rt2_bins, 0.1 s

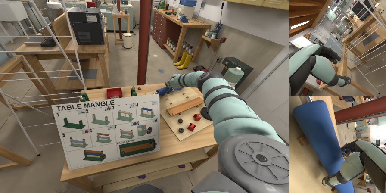R 601 -614 37, -3 -47 -88, 100 -7 0, 63, tips 13 1 104, 18 77 106, 3 77 106. L 496 397 362, 39 0 -92, -92 0 -39, 46, tips 12 -10 105, 17 -69 106, 3 -69 105. Base. Head -31 37. Camera 140 -45 600, 59 -42 -69, -52 -85 7

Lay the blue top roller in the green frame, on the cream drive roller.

0 128 128 128 128 128 128 80 128 128 128 128 128 128 128 128 128 128 128 128 128 128 128 109 128 128 128 128 128 128 128 128 128 128 128 128 128 128
